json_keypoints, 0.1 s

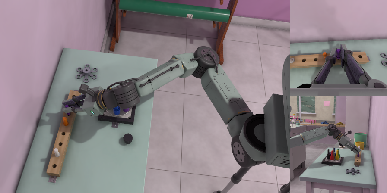R 863 -41 74, 83 0 -56, 0 -100 0, 11. Base. Camera 558 535 1054, 4 -57 -82, -98 -17 7
{"arm": {"points": [764.0, -41.1, 141.8, 863.2, -25.7, 74.3, 863.2, -56.3, 74.3]}, "base": [0.0, 0.0, 0.000]}

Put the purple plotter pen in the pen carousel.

{"arm": {"points": [758.0, -43.9, 186.8, 856.9, -28.6, 119.1, 857.3, -56.5, 119.1]}, "base": [-0.2, -0.1, 0.000]}
